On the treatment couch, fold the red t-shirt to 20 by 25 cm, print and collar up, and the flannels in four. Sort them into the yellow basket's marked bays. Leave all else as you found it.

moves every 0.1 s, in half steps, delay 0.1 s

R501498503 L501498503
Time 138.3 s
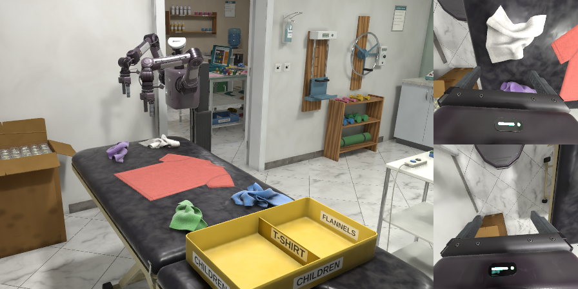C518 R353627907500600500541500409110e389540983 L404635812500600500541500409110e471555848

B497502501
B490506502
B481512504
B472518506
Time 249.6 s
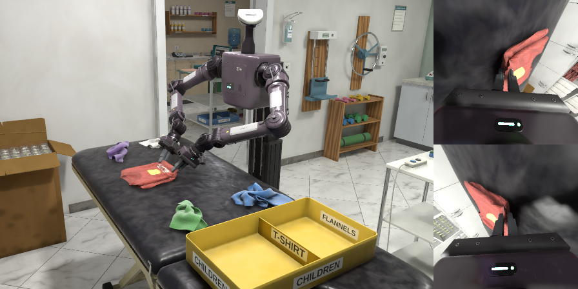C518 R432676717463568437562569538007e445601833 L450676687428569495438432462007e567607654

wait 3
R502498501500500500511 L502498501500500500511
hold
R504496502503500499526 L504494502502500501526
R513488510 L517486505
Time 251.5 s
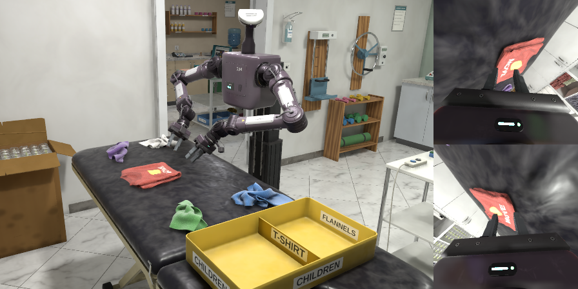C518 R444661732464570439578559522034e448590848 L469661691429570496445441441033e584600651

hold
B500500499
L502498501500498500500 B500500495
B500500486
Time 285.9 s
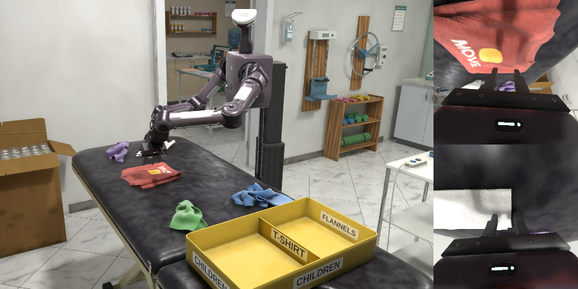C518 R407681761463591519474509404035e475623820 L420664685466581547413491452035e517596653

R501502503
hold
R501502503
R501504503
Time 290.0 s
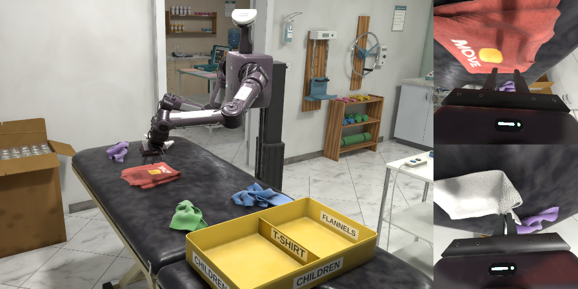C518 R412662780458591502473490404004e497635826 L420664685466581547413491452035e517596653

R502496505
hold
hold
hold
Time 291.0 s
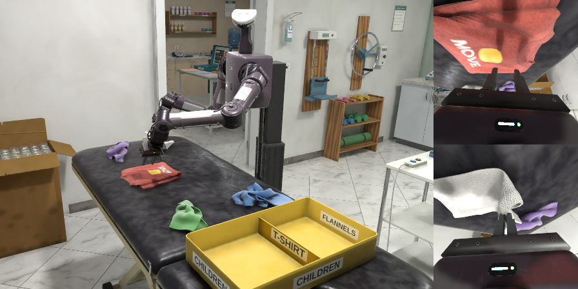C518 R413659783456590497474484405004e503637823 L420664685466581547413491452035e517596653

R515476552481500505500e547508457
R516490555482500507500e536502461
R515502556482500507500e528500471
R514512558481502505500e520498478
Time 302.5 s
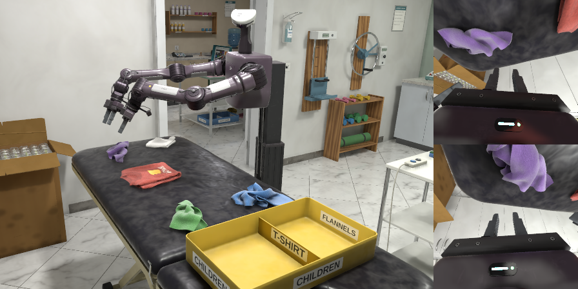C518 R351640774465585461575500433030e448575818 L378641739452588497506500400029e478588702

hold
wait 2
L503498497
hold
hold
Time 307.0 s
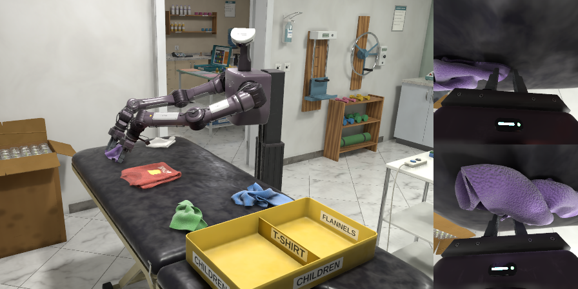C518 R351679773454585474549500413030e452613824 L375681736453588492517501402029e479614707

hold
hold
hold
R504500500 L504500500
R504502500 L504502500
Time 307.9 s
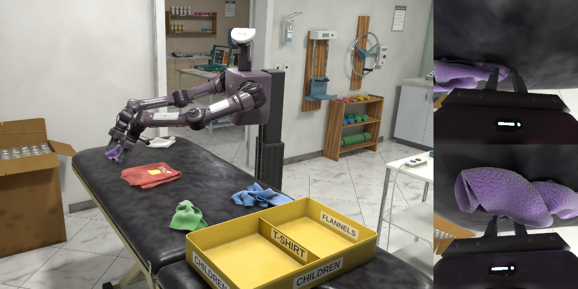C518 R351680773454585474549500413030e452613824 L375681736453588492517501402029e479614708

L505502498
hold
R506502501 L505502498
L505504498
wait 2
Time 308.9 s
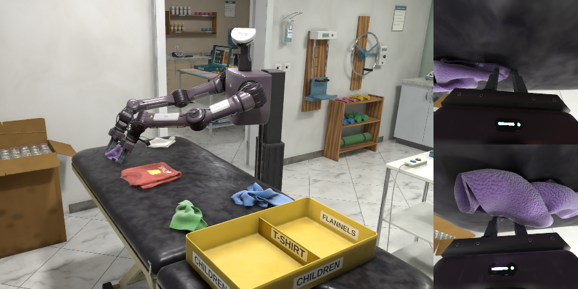C518 R351680773455585473549498413030e452613823 L375682736452587494518503402029e479615707

L503504497
hold
R506502501500500500500
R506502502500502500497
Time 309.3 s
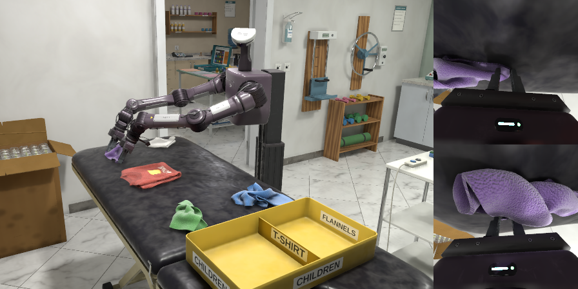C518 R351680773456585471549495413024e452612822 L375682736452587497517507402022e480616705

R504504502
R504504502500500500497 L505504498500500500495
R507504499 L504504500
R508504497503500499493 L504506502498500499494
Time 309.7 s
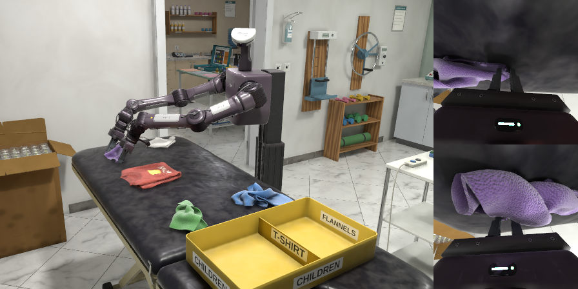C518 R351681772456585470549494413019e452612822 L375682737451587498517507402017e480616705

R508504497 L503504503
R508504497502500501494 L504504502498500499496
R509504495 L503504503
R511504496 L503504503501498498495
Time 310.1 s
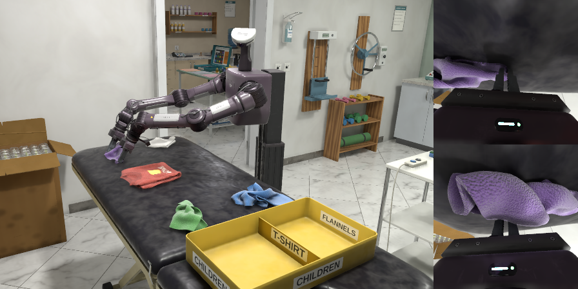C518 R352681771456585471548495413008e452612822 L375682738451587497517506402007e479616706

R511504494 L503504503
R509504495 L505506504500500500500
R509504495 L505504504
R509504495 L503504503
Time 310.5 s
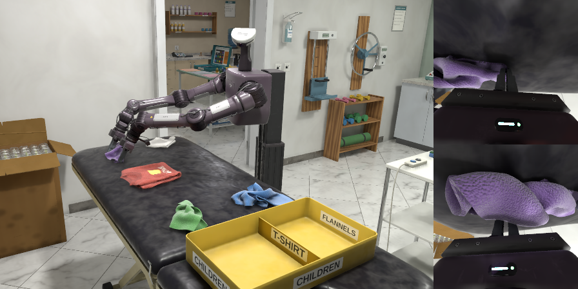C518 R352681771456585471549495413008e452613822 L374681739451587497518506402002e479615707

L504504502
hold
hold
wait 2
R507492499 L504492500
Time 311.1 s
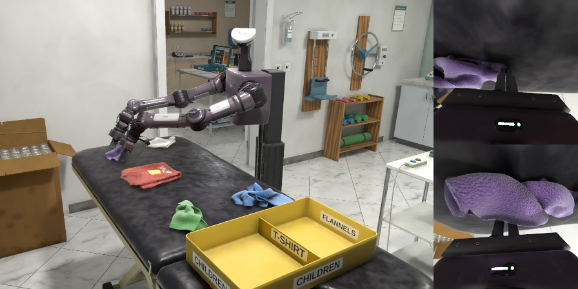C518 R353681770456585471549495413008e452614822 L374681739451587497518506402002e479615708

R507480499 L504478500
R504464500 L504462500
R504448500500498500500 L505448498499502502500
R508444501501494503500 L507444494497506503500
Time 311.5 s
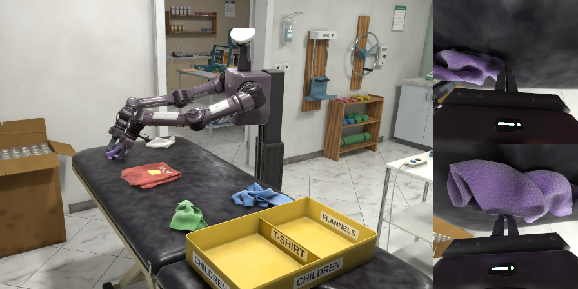C518 R353676770456585471549495413008e452613824 L374676739451587497518506402002e479614707

R508446501502490505500 L508448492497508503500
R506448501504486506500 L508450492496510505500
R506448501508482508500 L507450490493514506500
R509448499509478510500 L506448487490518509500
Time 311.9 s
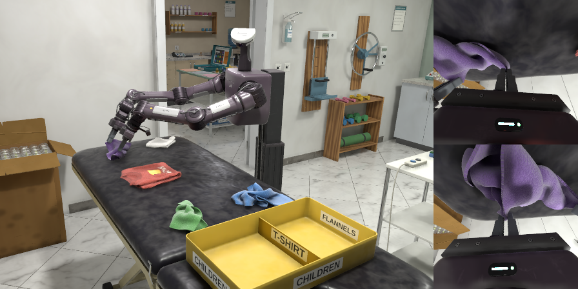C518 R353664770456584469556499417008e451610828 L375665738448586497510503401002e479613702

R509448499508476512500 L508448486489520510500
R508452501508474512500 L511454485490522509500
R508460501508474512500 L510460487490522509500
R508468501507478509500 L507468488490518509500
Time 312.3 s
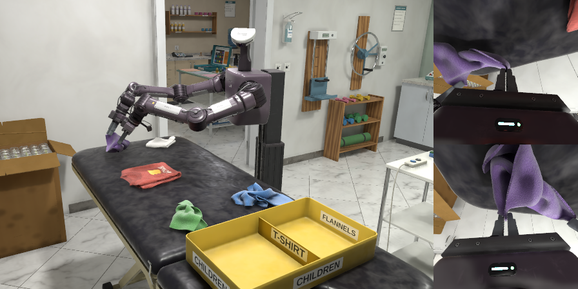C518 R354654771454582466570510430007e451607832 L376654735442582499495495400002e480612695

R507474499506482507500 L506476492493512506500e502486481
R506486501503490503500 L504486495497508503500
L503494497
hold
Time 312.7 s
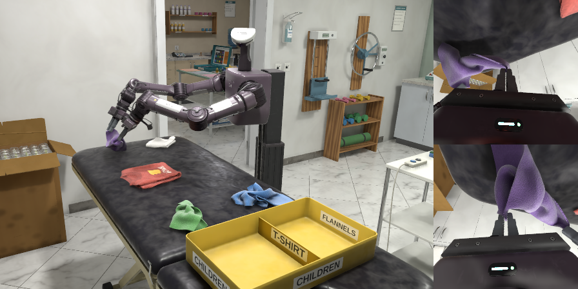C518 R355650771455581464577515438007e450605834 L377650734439579501486490401002e481610690

R503498499 L503498499
hold
hold
hold
hold
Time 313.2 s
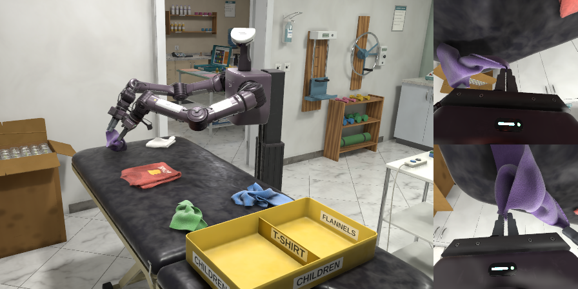C518 R355650771455581463577515438007e450605834 L376650734439580501487490401002e481610690

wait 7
R504498500500500500508
R504496500500500500530 L503494499
R504496502 L503482499
R500494504499500502529 L504468500
R500492511499498502500 L506454501499502502500
R500490515497494501500 L508442501498504504500
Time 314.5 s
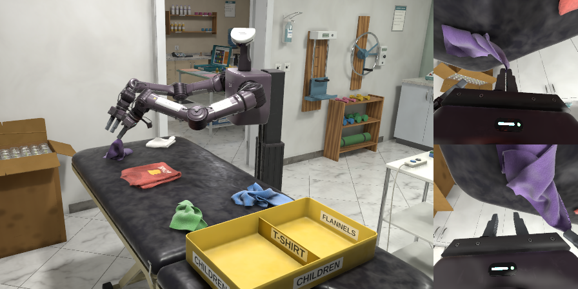C518 R354649772454581463577515438041e450605834 L376647734439579501487491401002e480608690

R502490516494488504500 L513440501495510507500
R504490515491482505503 L516446503493516510500
R509490515489476506500 L517448505492520514500
R512490514486470507500 L520450509489522515500
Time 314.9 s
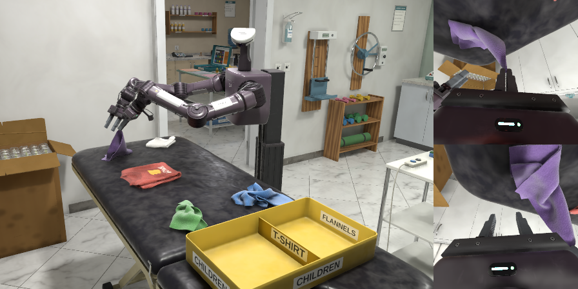C518 R354648775456578456582514444044e451605838 L378635734435576503480487403002e480605688

R513492514484468506500 L525452508488524517500
R513492510484468506500 L525454508488524517500
R514492508484470506500 L521456507491524516500
R515496504486472507500 L519454506492522514500
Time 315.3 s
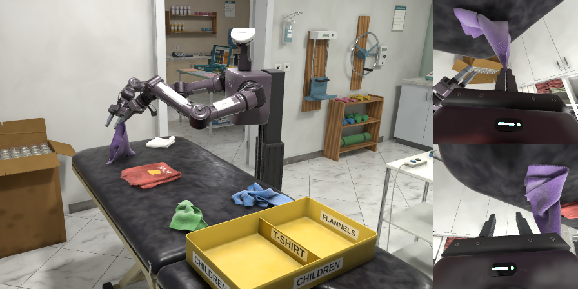C518 R356646778465570438592514463044e452604841 L383625736427568509466475409002e483605681

R516498503486474507500 L517454505492520514500
R517500501487476505500e479444437 L515454506493516512500
R514496504489480504500 L514462504493514510500
R509488508493486506500 L512470503494512508500e504484486
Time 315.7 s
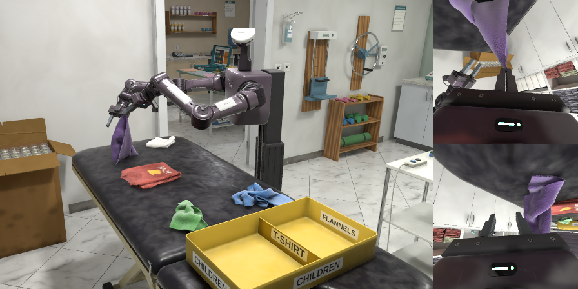C518 R358647779476562425597514481044e449596834 L386615738423561516456466417002e485604676

R516494509493486506500 L510470502495510507500e503486488
R520504509489482504500 L511464505494512508500
R521506507488478503500 L514462508493516510500
R523506503487474505500 L515460506493516510500
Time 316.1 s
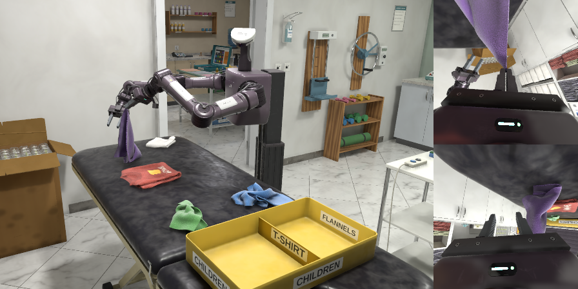C518 R358646781483556419598518492044e448592830 L388608739421557520451459423002e486601673

R522504501489474506500 L514458502493514510500
R521506502489478506500 L512460503493514510500
R519506502489480504500 L511464505496512509500
R517504501492486503500 L509472504497510507500
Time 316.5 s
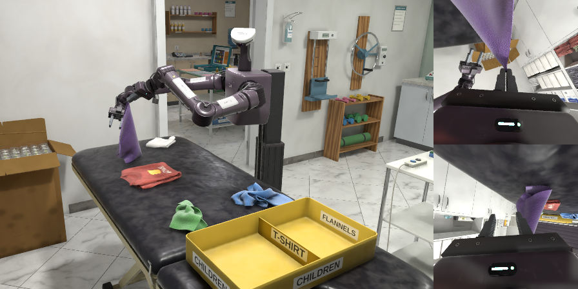C518 R361647782497548412597522509044e448596829 L390599740419552527446451432002e488599671

R517502501497492503500e503530508 L508480501496508505500
Re501516518 L507488499
L504494500499502502500
hold
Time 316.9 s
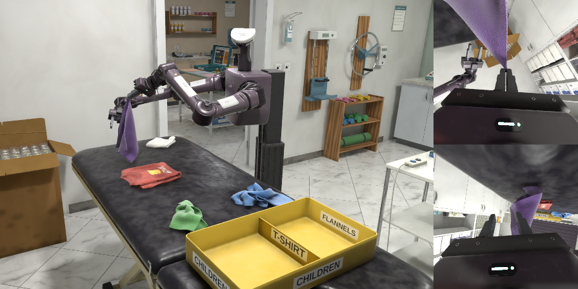C518 R362649783504545411596523516044e449602829 L391595741419550530444448436002e488598670

hold
hold
R512496497
Re499508491
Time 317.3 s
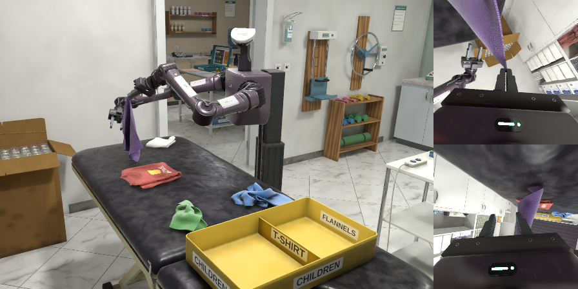C518 R362649783503545411596524515044e449602830 L391595741419550530444447436002e488598670

R511494500
L503500499
hold
hold
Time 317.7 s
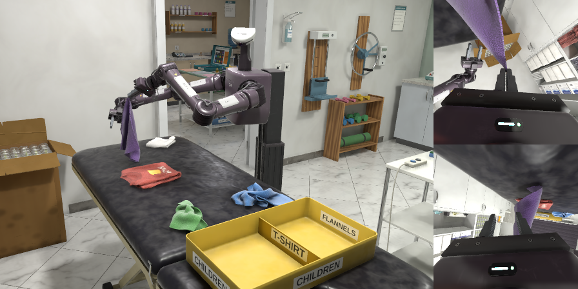C518 R362649782503545411596524515044e449603829 L391595741419550530444447436002e489598669

hold
hold
hold
hold
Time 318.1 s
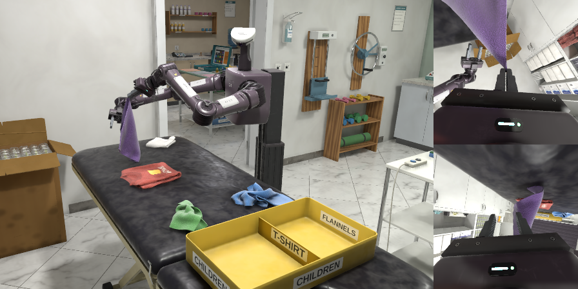C518 R362649782503544410596524515044e449603829 L391595741419550530444447436002e489598670

hold
hold
hold
hold
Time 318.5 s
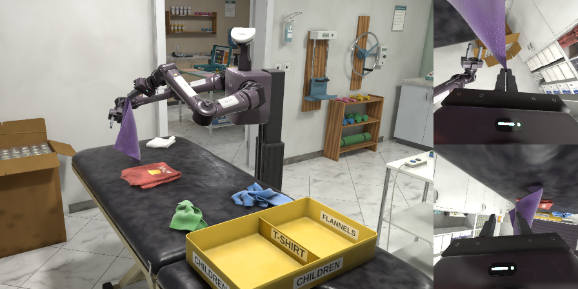C518 R362649782503544410596524515044e449603829 L391595741419550530444447436002e489598669

hold
hold
hold
hold
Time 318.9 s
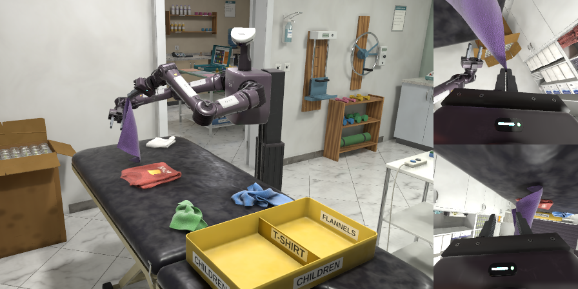C518 R362649782503544410596524515044e449603829 L391595741419550530444447436002e488598670

hold
hold
hold
hold
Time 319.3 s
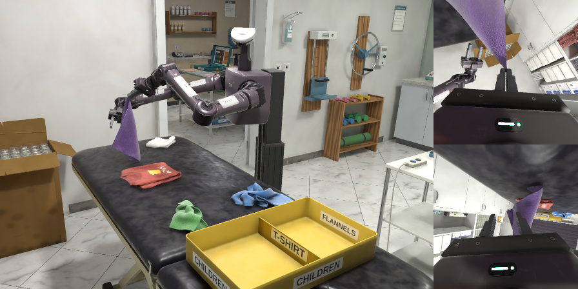C518 R362649782503544410596524515044e449603829 L391595741419550530444447436002e488598670

hold
hold
hold
hold
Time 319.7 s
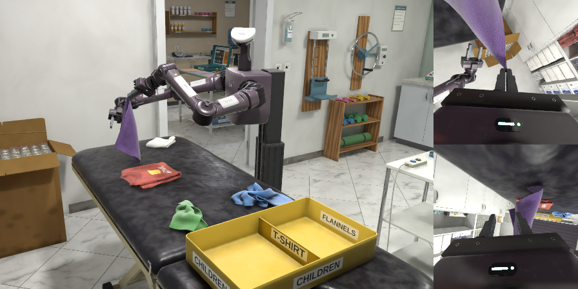C518 R362649782503544410596524515044e449603829 L391595741419550530444447436002e488598670

hold
hold
hold
hold
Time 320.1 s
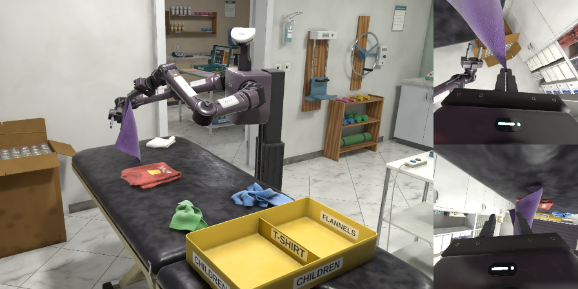C518 R362649782503544410596524515044e449603829 L391595741419550530444447436002e488598670

hold
hold
hold
hold
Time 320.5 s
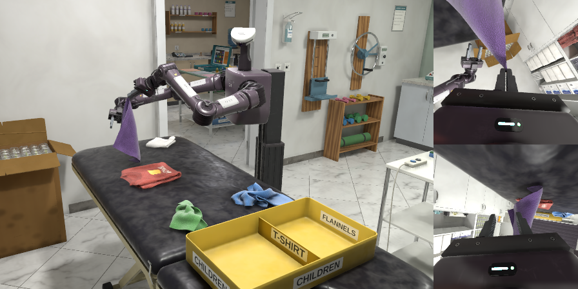C518 R362649782503544410596524515044e449603829 L391595741419550530444447436002e489598669

hold
hold
hold
R519494497501496498500e498496499 L513488501500506500500
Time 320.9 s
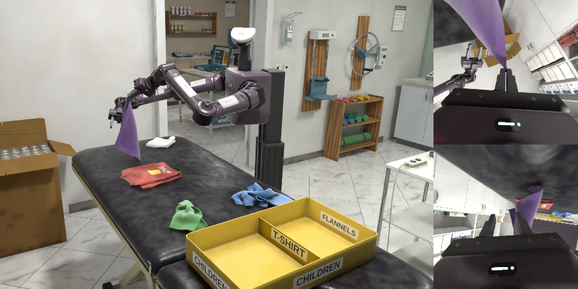C518 R362649782503544410596524515044e449603829 L391595741419550530444447436002e489598669

R525492493502494496500e495490507 L523476503500514500500
R533488490502492494500e497492507 L533464505500522500500
R537486490503490493500e497490503 L536462507500526500500
R540488489501488492500e497488501 L538470508500528500500
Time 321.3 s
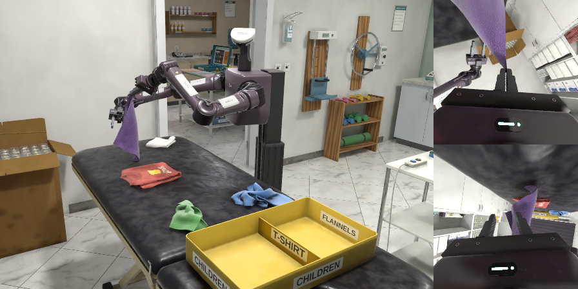C518 R365648781508545411596521519044e449600832 L395591742422550538438447442002e489597668

R539488486501488492500 L535482509500528500500
R536488487503490493500 L534488508500528500500
R533488488503490493500 L534492506500530500500
R535488489502490494500 L536496507500530500500
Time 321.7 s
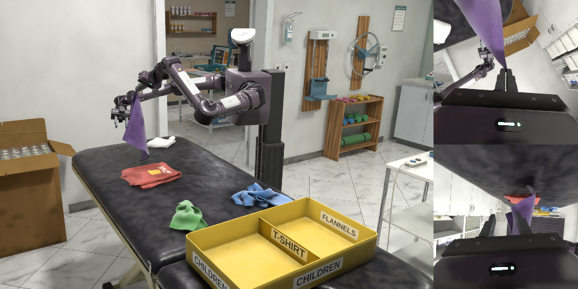C518 R371646779519546413595514528044e449595835 L402586744432550553427447456002e491596666

R536488487502490494500 L536496507502528501500
R533488490502490494500 L534496506500528500500e509492489
R533488490502490494500 L534498508500528500500e512478483
R533490488501490492500 L533496505500528500500e512474483
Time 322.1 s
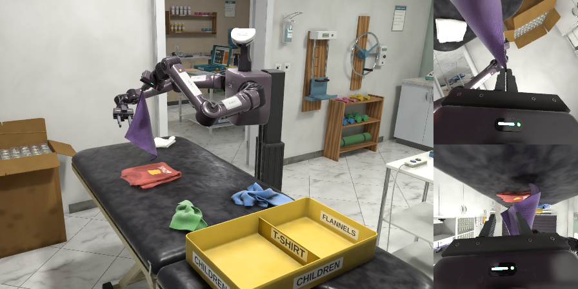C518 R377644776527546416593510535044e449592837 L409586745445550567419447473002e493596663

R533490490501490492500 L533498505500528500500e509480489
R532488487502492494500 L533498505500528500500e502484496
R531488489502492496500 L533498505500528500500e503482497
R530490491502492496500 L530498506500526500500e499478497
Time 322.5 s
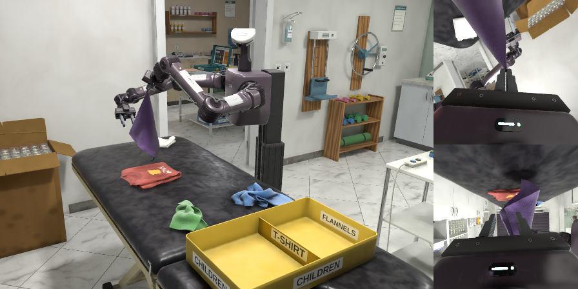C518 R383642774536546418591504542044e449589838 L416586747460550577416447490002e496592660

R525490491502494496500 L524498504500524500500e495480502
R520490493502494496500 L519496502500518500500e494484504
R518492495502496496500 L516498503500514500500e497484503
L511500500
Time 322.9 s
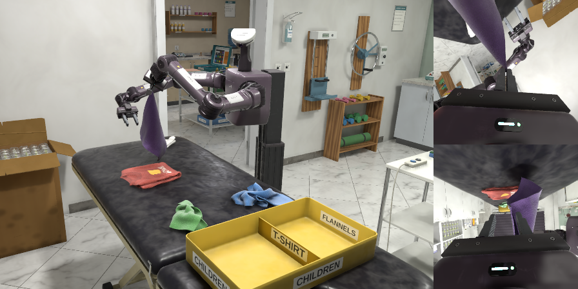C518 R388640772541545421588501547044e449586839 L421585748474550583415447505002e496588660

hold
hold
hold
hold
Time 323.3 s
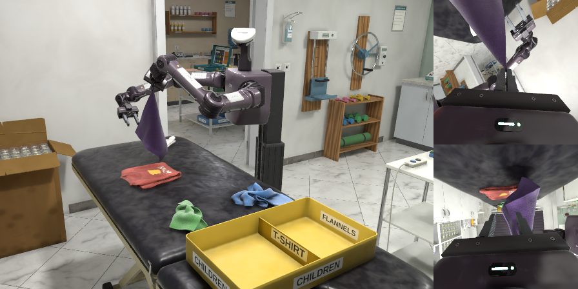C518 R389640772542545421588500547044e449586839 L422585748477550584415447508002e496587659

hold
hold
hold
hold
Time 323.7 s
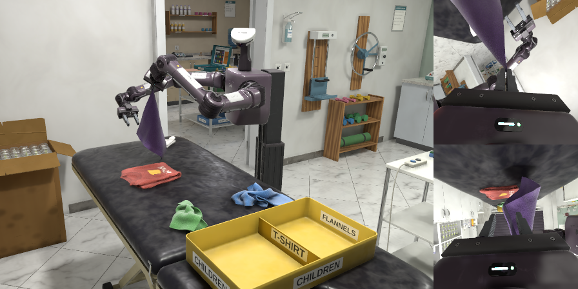C518 R389640772542545421588500547044e449586839 L421585748477550584415447508002e496587659

hold
hold
hold
hold
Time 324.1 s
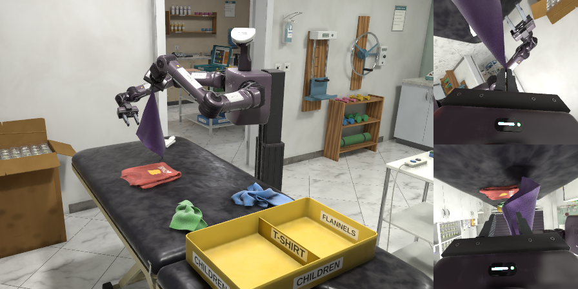C518 R389640772542545421588500547044e449586839 L422585748477550584415447508002e496587659

hold
hold
hold
hold
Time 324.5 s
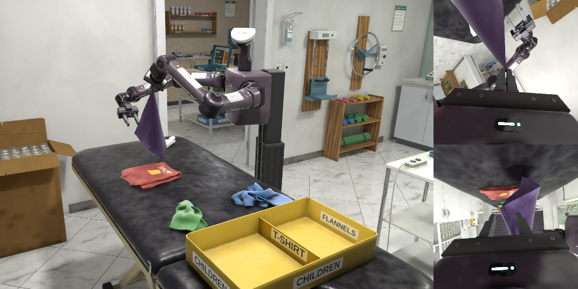C518 R389640772542545421588500547044e449586839 L422585748477550584415447508002e496587659

hold
hold
hold
hold
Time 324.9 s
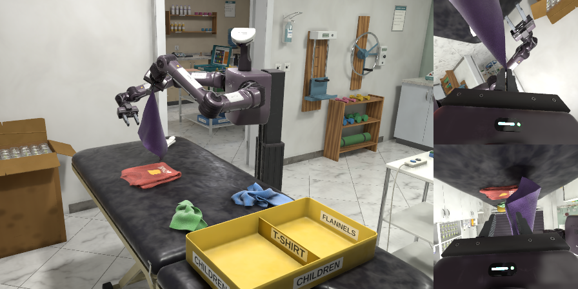C518 R389640772542545421588500547044e449586839 L422585748477550584415447508002e496587659

hold
hold
hold
hold
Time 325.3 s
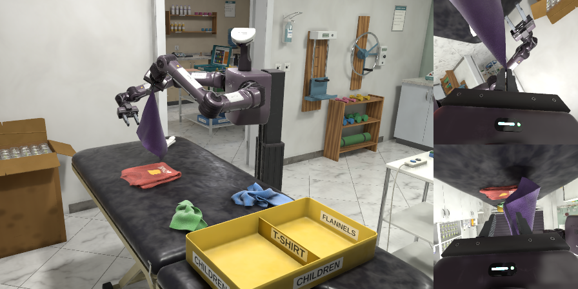C518 R389640772542545421588500547044e449586839 L422585748477550584415447508002e496587659

hold
hold
hold
hold
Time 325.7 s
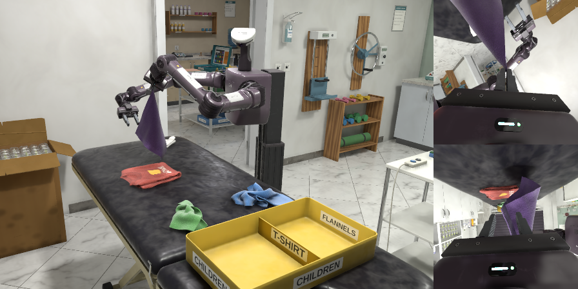C518 R389640772542545421588500547044e449586839 L422585748477550584415447508002e496587659

hold
hold
hold
hold
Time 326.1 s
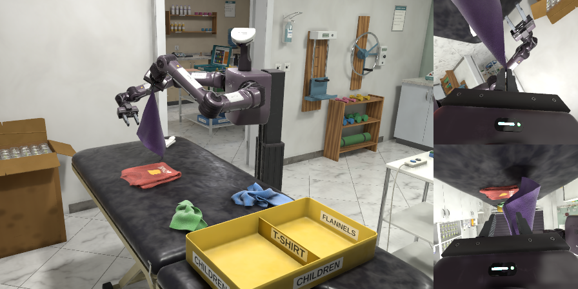C518 R389640772542545421588500547044e449586839 L422585748477550584415447508002e496587659

hold
hold
hold
hold
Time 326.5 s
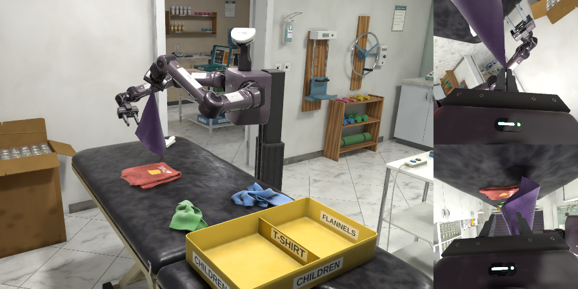C518 R389640772542545421588500547044e449586839 L422585748477550584415447508002e496587659

hold
hold
hold
hold
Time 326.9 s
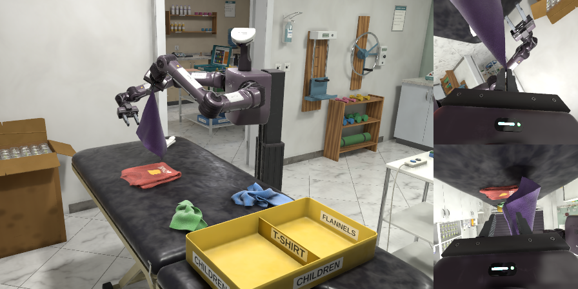C518 R389640772542545421588500547044e449586839 L422585748477550584415447508002e496587659

hold
hold
R511504485498500499497
R518508469496502498500
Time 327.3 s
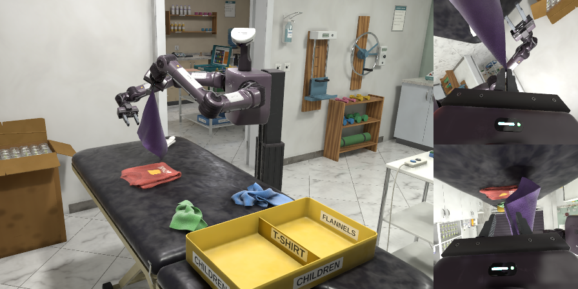C518 R389640772542545421588500547044e449586839 L422585748477550584415447508002e496587659

R525514452494504498500
R528514445494504498500
R531516439494502498500
R530516441496502498489
